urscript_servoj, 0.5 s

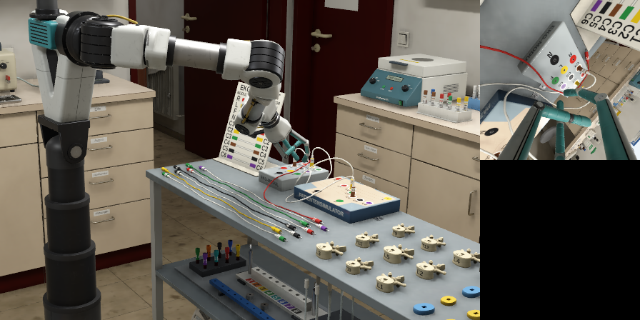R joints 85 42 -124 101 23 -43 93, 720 -163 90, 66 9 -74, 73 11 67, 43, tips 0 53 154, 13 8 200, -13 8 199. Torso joints 487. Base. Camera -838 -1829 763, 60 75 -28, 79 -62 2
servoj([1.4898, 0.7374, -2.1558, 1.7638, 0.3965, -0.7476, 1.6253])
rq_move(192)
set_thumb([0.000, 0.053, 0.154])
set_index([0.013, 0.008, 0.200])
set_middle([-0.013, 0.008, 0.199])
set_torso([0.487])
set_base([0.000, 0.000, 0.0000])

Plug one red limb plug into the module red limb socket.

servoj([1.4670, 0.7084, -2.1487, 1.6945, 0.4139, -0.7053, 1.6134])
set_index([0.013, 0.008, 0.199])
set_middle([-0.014, 0.008, 0.200])
set_base([0.000, 0.000, 0.0002])
